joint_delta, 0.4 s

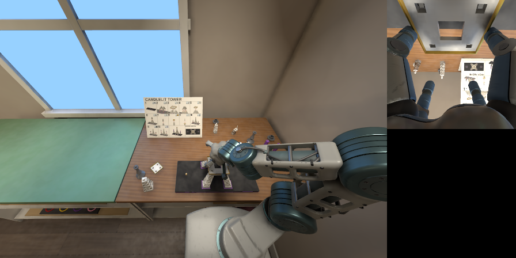R joints 62 -127 -8 142 34 25 -2, 415 37 175, 56 1 -83, 57 72 39, 132, tips 0 -85 159, 82 0 160, 0 66 163, -66 0 163. Torso joints 579. Base. Head 0 45. Camera 21 163 753, 71 0 -71, 0 -100 0

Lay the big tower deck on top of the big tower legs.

R544481540487482469500485t500510502i486499502m500500500r500500500 B500500500
